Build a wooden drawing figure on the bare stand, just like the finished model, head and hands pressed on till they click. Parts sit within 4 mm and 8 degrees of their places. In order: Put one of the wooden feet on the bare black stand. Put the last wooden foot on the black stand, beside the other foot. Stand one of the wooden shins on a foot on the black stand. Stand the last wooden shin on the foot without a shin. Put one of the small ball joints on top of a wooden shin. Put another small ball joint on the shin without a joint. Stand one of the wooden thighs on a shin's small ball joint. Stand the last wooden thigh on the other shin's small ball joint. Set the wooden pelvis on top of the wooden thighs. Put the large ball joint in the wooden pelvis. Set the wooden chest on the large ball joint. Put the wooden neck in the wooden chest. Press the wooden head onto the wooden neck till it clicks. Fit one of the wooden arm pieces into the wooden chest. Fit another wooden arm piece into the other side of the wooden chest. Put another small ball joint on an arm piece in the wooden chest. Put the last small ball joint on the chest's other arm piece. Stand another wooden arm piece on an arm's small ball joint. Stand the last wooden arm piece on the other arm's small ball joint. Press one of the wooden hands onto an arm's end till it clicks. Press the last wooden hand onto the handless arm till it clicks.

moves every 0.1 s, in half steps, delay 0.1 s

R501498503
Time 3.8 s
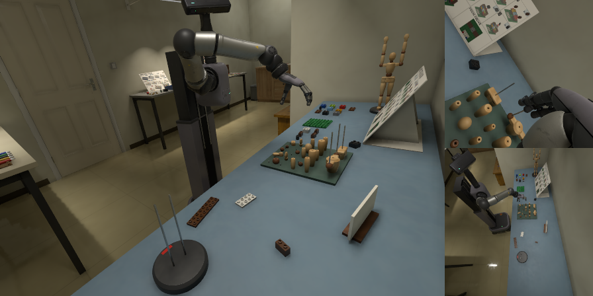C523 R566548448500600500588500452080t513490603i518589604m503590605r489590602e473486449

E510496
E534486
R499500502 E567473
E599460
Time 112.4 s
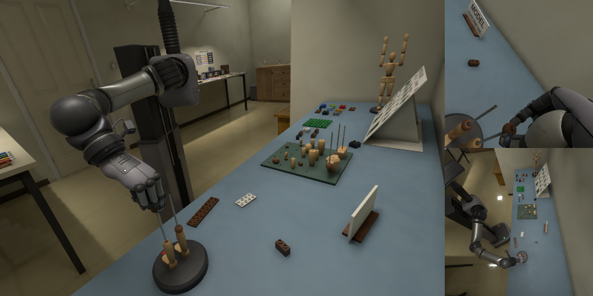C523 R463562326507599511586500449005t513528605i513552606m506538556r491535550e406521398

R501566498523500488500
R500570500516500492500
R501564503e520528493
R503552503
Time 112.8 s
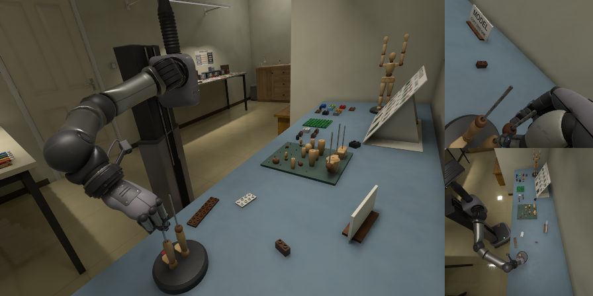C523 R463574326513597522586500449005t512528605i513552606m506538556r491535550e411525396

R503534503
R501518503
hold
hold
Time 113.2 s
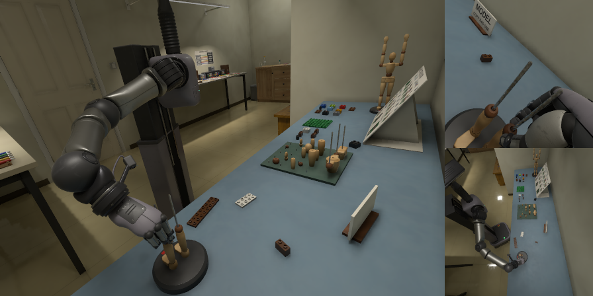C523 R463578326513597522586500449005t512528605i513552606m506538556r491535550e412527396

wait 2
R501498503t502505499i501494499
Rt500502500i500498500
Rt500499500i500501500
Rt500498500i500502500
Rt500497499i500503499
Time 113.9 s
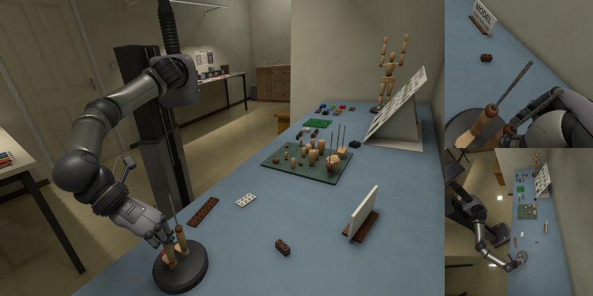C523 R463578326513597522586500449007t512526605i513555606m506537555r491535550e412527396

Rt500495500i500504500
Rt500493500i500505500m500500502r500499503
Rt500495500i500503500r500499504
Rm500498504r500499504
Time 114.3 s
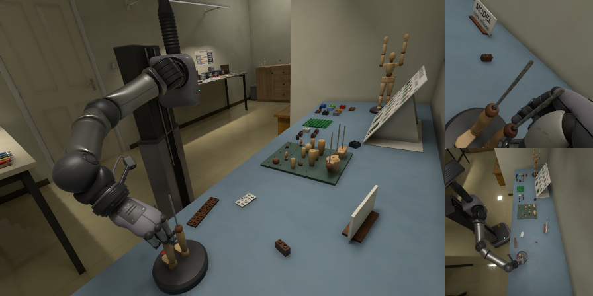C523 R463578326513597522586500449015t512520605i513559606m506537557r491534553e412527396

Rm500500504r500500503
Rm500500504
Rm500500502
R502498501m499500502
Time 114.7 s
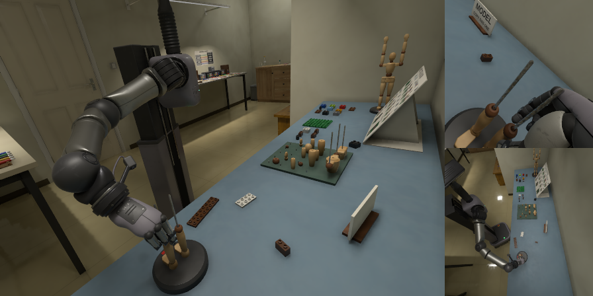C523 R463578326513597522586500449015t512520605i513559606m506536561r491534555e412527396

R501494498
R499488497
R498474495
R498460495t501499500i500501500
R497440497
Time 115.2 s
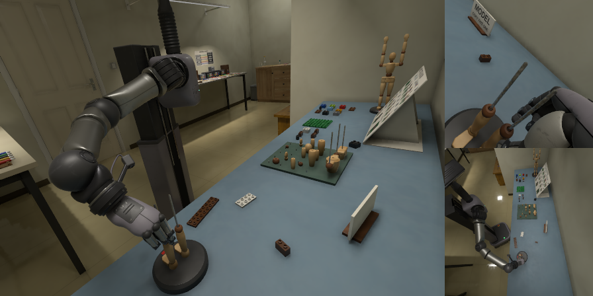C523 R463575325513597522586500449016t512520605i513559606m505537562r491534555e412526396

R499420502t501497500i500503500
R504406510t500498500
R513402521497502501500t500497500i500503500
R528412536497504501500e477486514
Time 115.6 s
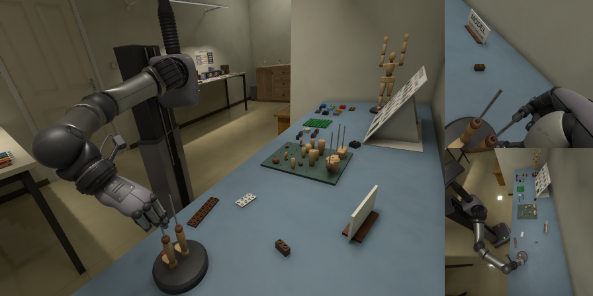C523 R463559326513597522586500449019t513517605i513562606m505537562r491534555e409521396

R543430548497506501500
R560456562497510501500
R574480570497512503500
R588496580497514503500
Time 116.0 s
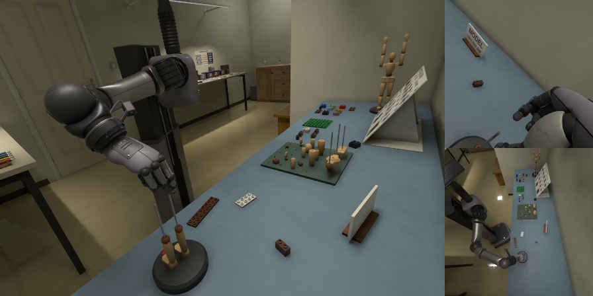C523 R471550335513597519583500445021t513516605i513563606m505537562r491534555e404519400

R592508585497514503500
R597512589497514501500
R597514589496516500500e508490492
R597514589496516500500
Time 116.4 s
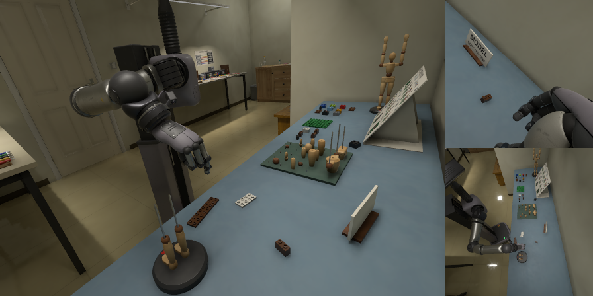C523 R487552350512598516578500438021t513516605i513563606m505537562r491534555e403516400

R597512589497516501500
R597512589497516501500
R597514589497516501500
R598516587497516503500
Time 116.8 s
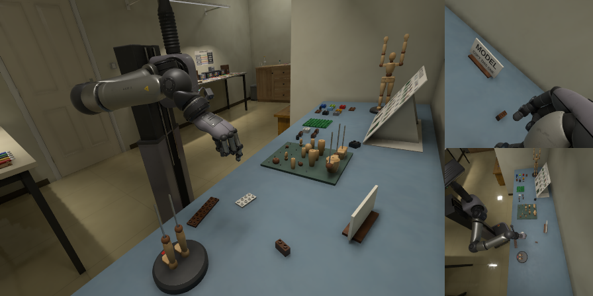C523 R505554366512598513571500430021t513516605i513563606m505537562r491534555e410514395

R599518585497516503500
R599522583497518503500
R599524583497518503500
R600526581497520503500
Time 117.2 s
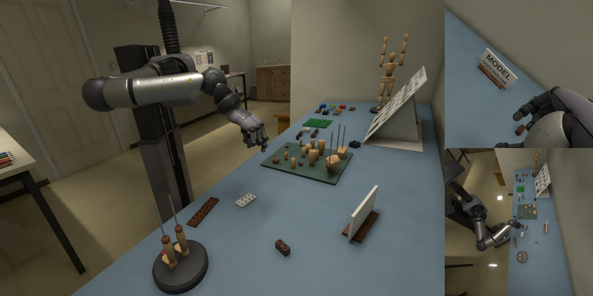C523 R522558381511599509564500423021t513516605i513563606m505537562r491534555e429512386

R601528580496520505500
R602528578496520505500
R602528578496520505500
R600532577498520506500
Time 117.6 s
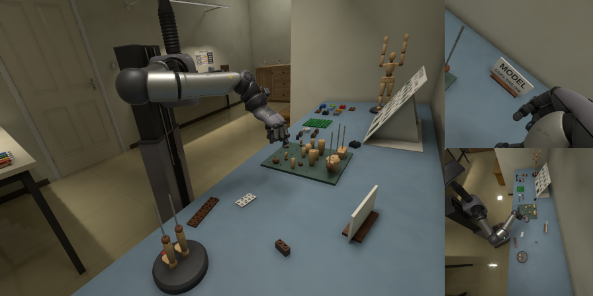C523 R540564395508599505554500416021t513516605i513563606m505537562r491534555e457509383

R599534579498516504500e647506538
R598538576498512504500
R595540573497508503500
R586546564
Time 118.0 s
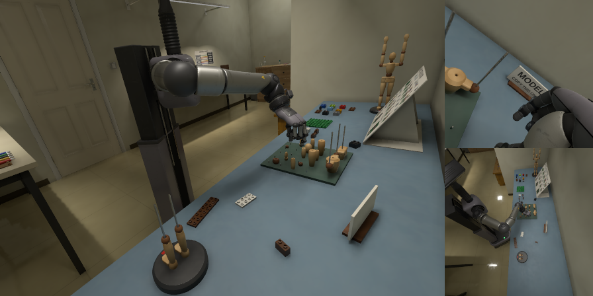C523 R558570408506600503545500411021t513516605i513563606m505537562r491534555e483510392

R574550557e581526556
R556548543500498500500e557532546
R540540530e541528537
R523528518
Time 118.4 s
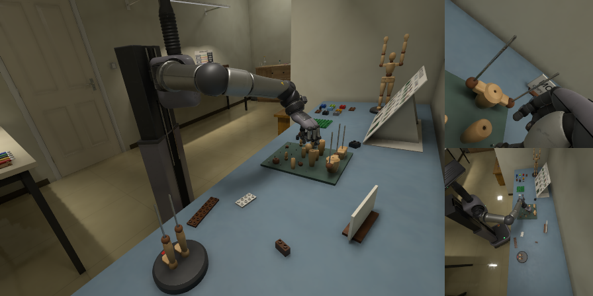C523 R571579417504600502544500410021t513516605i513563606m505537562r491534555e496515401

R511518511
hold
R499502502
hold
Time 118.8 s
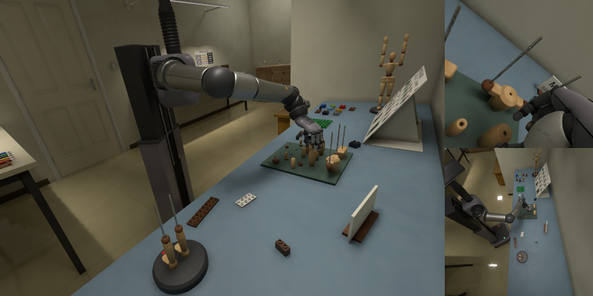C523 R573583419505600503544500410021t513516605i513563606m505537562r491534555e497516403

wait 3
R497498501
hold
R497498501
hold
hold
R499502502
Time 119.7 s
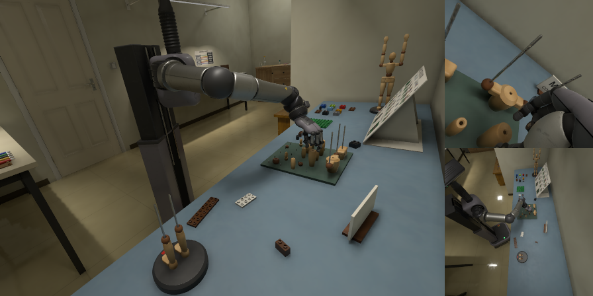C523 R573583419505600503545500410021t513516605i513563606m505537562r491534555e497516402

R499506502
R498516504
R498522504
R497528503
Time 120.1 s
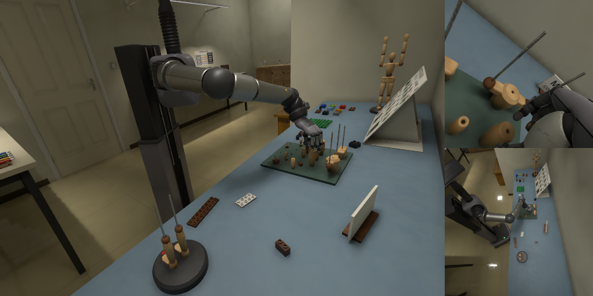C523 R573585419505600503545500410021t513516605i513563606m505537562r491534555e497517403

R497526501
R499520502
R499512502
hold
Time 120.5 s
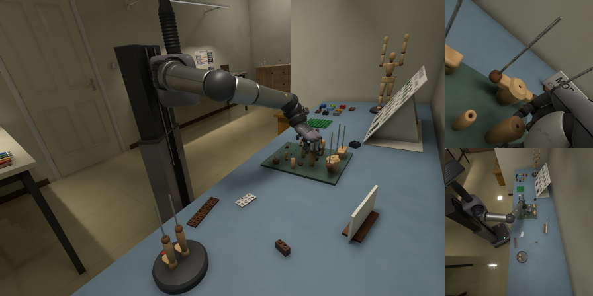C523 R573590419505600503545500410021t513516605i513563606m505537562r491534555e498519404

hold
hold
Rt500507500i500494500
hold
Ri500494500
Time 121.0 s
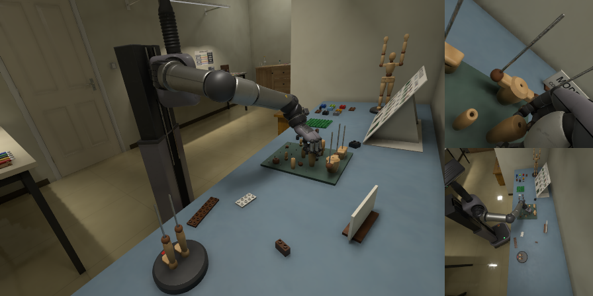C523 R573590419505600503545500410015t513520605i513559606m505537562r491534555e498519404

Rt500506500i500494500
Rt500505500i500494500
Rt500502499i500496499
Rt501506498i501492498m500500498r500500499
Rt501507497i501492497m501500497r500500497
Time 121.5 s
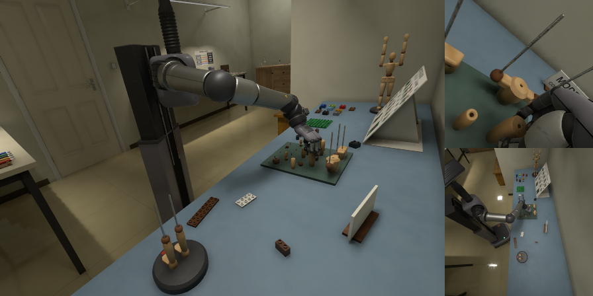C523 R573590419505600503545500410012t513522605i513557606m505537562r491534555e498519404

Rt501510498i501491498
R499494502m500500497
R499484502t500509498m500500497r500500498
R499474502r500500498
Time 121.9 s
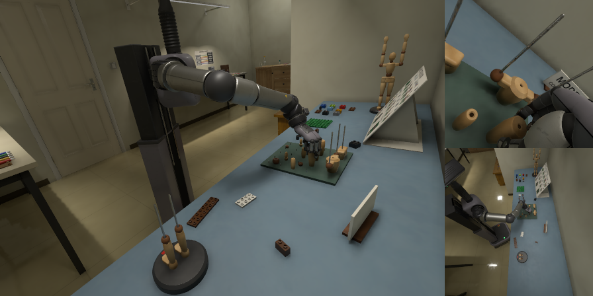C523 R573590419505600503545500410011t513523605i513556606m505537559r491534552e498518404

R499470502
R499474502m500500497r500501498
R499482502
hold
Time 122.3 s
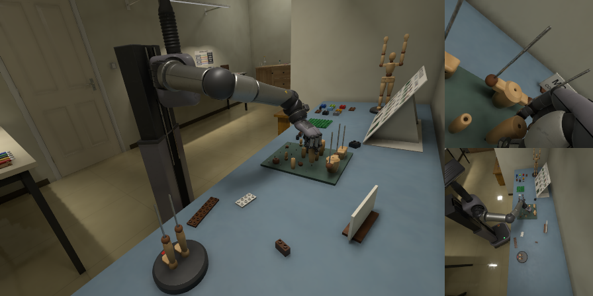C523 R573585419505600503545500410011t512523605i513556606m506537556r491534550e497516403

hold
Rr500501499
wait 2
R497494501500498500500
R493488497
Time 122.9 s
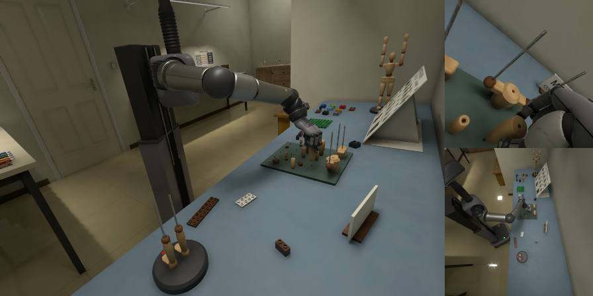C523 R573584419505600503545500411011t512523605i513556606m505537554r491536548e497516403

R481480488500494500500
R467472475500490500500
R449464461498486499500e439482450
R435460449498482499500e415484440
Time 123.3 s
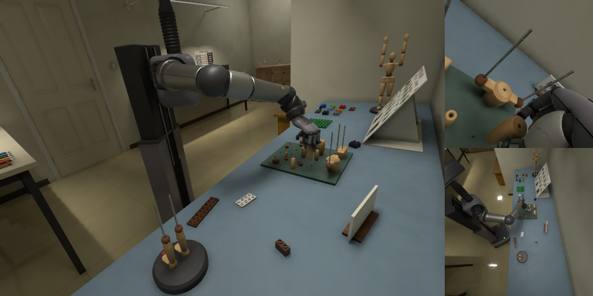C523 R568580415505600503550500413011t512523605i513556606m505537554r491536548e491513397

R422460439500476500500
R412460430500474500500
R407460428499472502500
R406460425499472502500
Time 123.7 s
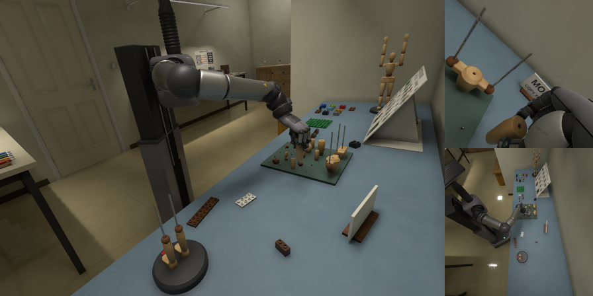C523 R553573402504600503563500422011t512523605i513556606m505537554r491536548e469510386

R407460426500472500500
R407462426500472500500
R407462426500472500500
R407462426499472502500
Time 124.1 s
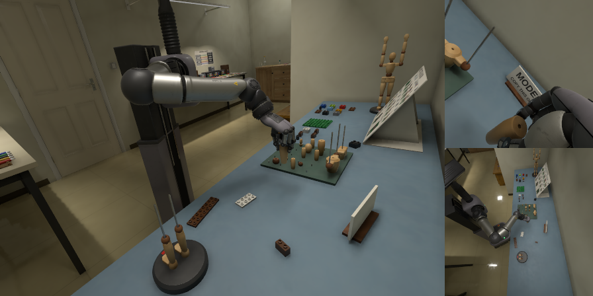C523 R536566388504600504576500434011t512523605i513556606m505537554r491536548e443511383

R407462426499472502500
R407462426499472502500e389512531
R407462426500472500500e398508537
R408462424500472500500
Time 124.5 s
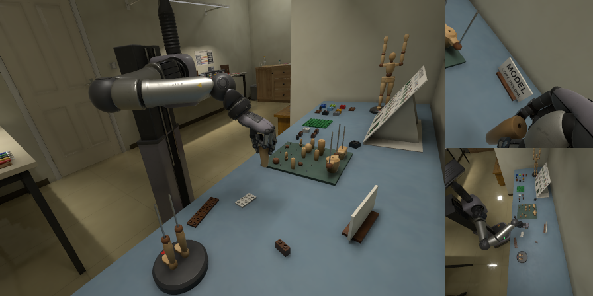C523 R519559375503600505586500449011t512523605i513556606m505537554r491536548e422513388

R408462424499472502500
R408462424499472502500
R407462426499472502500
R407462426500472500500
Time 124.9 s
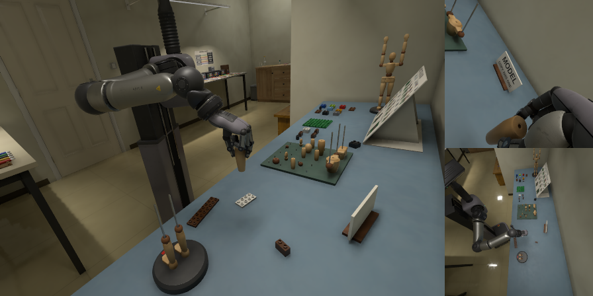C523 R502553360502600505593500464011t512523605i513556606m505537554r491536548e411515395

R407462426500472500500
R409462427500472500500
R409462427499470502500
R411464428499472502500
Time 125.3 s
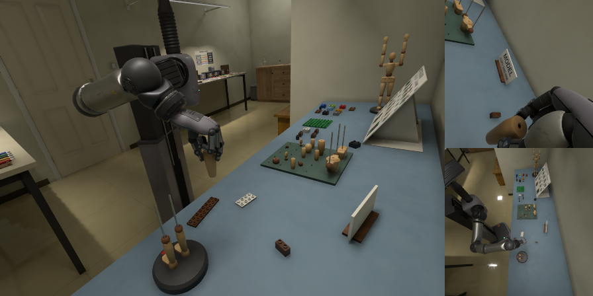C523 R483545345502600506599499483011t512523605i513556606m505537554r491536548e408517396

R419470435499474502500
R430476444499478502500
R445486455499482502500
R461494468499486502500
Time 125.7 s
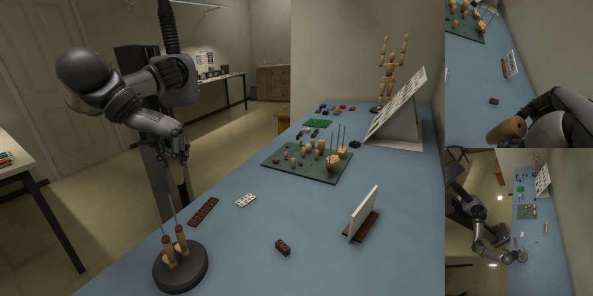C523 R472541335501600506600499496011t512523605i513556606m505537554r491536548e412515394

R477500482
R489504491
R496502498
hold
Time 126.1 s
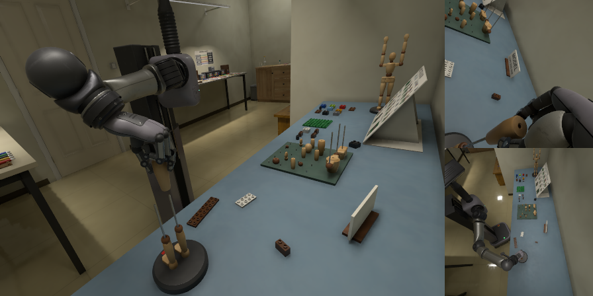C523 R468542332501600506600500499011t512523605i513556606m505537554r491536548e414515393

hold
R501498503500500500500
R501500503
R501504503
R503508503t502508498
R503512503501500498500
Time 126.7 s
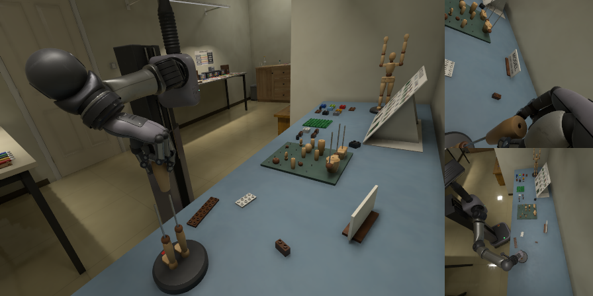C523 R468542332500600506600500499011t512523605i513556606m505537554r491536548e413515393

R503516503
R501516503
R501514503
R501510503
